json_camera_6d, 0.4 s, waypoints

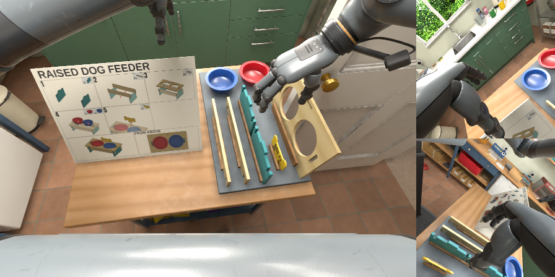R 165 -83 454, 0 51 86, -99 12 -7, 79, tips 17 -1 124, 28 94 125, 6 95 125, -13 40 67. L -105 -274 484, 0 50 86, 0 86 -50, 96, tips 17 13 122, 29 -106 123, 6 -107 125, -18 -107 121. Base. Head 0 60. Camera 625, 0 -50 -86
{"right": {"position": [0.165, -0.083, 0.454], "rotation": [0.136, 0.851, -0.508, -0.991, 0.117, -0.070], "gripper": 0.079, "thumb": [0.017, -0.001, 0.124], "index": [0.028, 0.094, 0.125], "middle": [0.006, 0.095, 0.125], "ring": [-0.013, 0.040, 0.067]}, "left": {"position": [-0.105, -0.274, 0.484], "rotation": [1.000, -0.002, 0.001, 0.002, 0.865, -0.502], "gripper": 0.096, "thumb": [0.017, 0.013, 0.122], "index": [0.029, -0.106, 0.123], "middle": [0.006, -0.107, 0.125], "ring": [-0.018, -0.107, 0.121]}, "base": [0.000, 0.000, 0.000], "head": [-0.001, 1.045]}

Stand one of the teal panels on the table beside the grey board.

{"right": {"position": [0.163, -0.021, 0.510], "rotation": [0.136, 0.851, -0.508, -0.991, 0.117, -0.071], "gripper": 0.043, "thumb": [0.017, 0.017, 0.124], "index": [0.026, 0.074, 0.125], "middle": [0.006, 0.075, 0.125], "ring": [-0.013, 0.040, 0.067]}, "left": {"position": [-0.105, -0.274, 0.485], "rotation": [1.000, -0.002, 0.001, 0.002, 0.865, -0.502], "gripper": 0.096, "thumb": [0.017, 0.013, 0.122], "index": [0.029, -0.106, 0.123], "middle": [0.006, -0.107, 0.125], "ring": [-0.018, -0.107, 0.121]}, "base": [0.000, 0.000, 0.000], "head": [-0.001, 1.044]}
